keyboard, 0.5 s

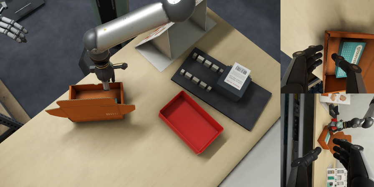R -494 806 551, 85 40 -35, 34 -92 -22, 31, tips 0 -25 145, 23 23 147, 0 24 147, -23 24 146. L -149 946 403, 2 99 -14, 6 -14 -99, 24, tips 0 21 145, 23 -20 146, 0 -21 147, -23 -20 146. Base. Camera 1838, 0 94 35, 100 1 0

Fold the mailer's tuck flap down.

R> d34 r26 s64 i19 e6 l5 L> f5 s1 x12 thumb 0 -4 0 index 0 6 0 middle 0 5 1 ring 0 6 0
